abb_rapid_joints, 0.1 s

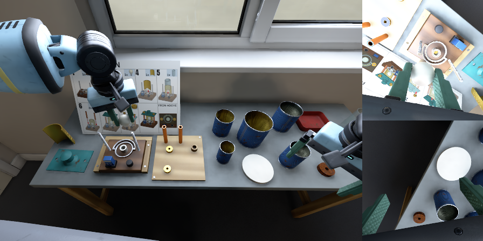R joints 118 69 -89 130 -91 90 -74, 392 -296 205, 1 1 -100, 70 71 1, 110. L joints 128 45 -102 107 94 -82 88, 498 213 207, 1 0 -100, -45 89 -1, 33. Torso joints 384. Base. Head 6 50. Camera 199 8 582, 64 7 -77, 11 -99 0
T_ROB_R: MoveAbsJ [117.7,68.9,-89.2,130.0,-90.6,89.6,-74.1], vmax, fine, tool0;
T_ROB_R: g_MoveTo 110.0;
T_ROB_L: MoveAbsJ [128.3,44.8,-102.4,107.0,94.4,-82.4,87.8], vmax, fine, tool0;
T_ROB_L: g_MoveTo 32.9;
Set_torso [384.2];
Set_base [0.0,0.0,0.0];
Set_head [6.1,49.9];

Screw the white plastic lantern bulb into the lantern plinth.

T_ROB_R: MoveAbsJ [117.7,68.8,-89.3,129.9,-90.6,89.6,-74.1], vmax, fine, tool0;
T_ROB_L: MoveAbsJ [127.3,48.2,-103.7,107.8,93.0,-81.7,87.8], vmax, fine, tool0;
T_ROB_L: g_MoveTo 28.1;
Set_base [0.0,0.1,0.0];
